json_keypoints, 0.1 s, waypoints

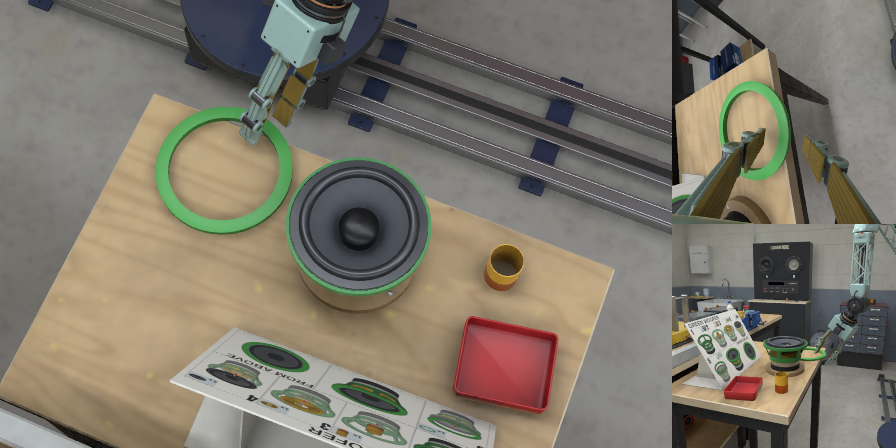R 589 267 22, 49 -18 -86, -81 29 -52, 74. Camera 1277 687 1661, -32 -14 -94, -39 92 0
{"arm": {"points": [531.2, 288.3, 124.7, 627.1, 253.7, 46.1, 551.8, 280.8, -2.2]}}

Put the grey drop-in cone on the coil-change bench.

{"arm": {"points": [531.6, 289.7, 173.0, 629.7, 261.0, 94.6, 551.4, 277.5, 46.3]}}
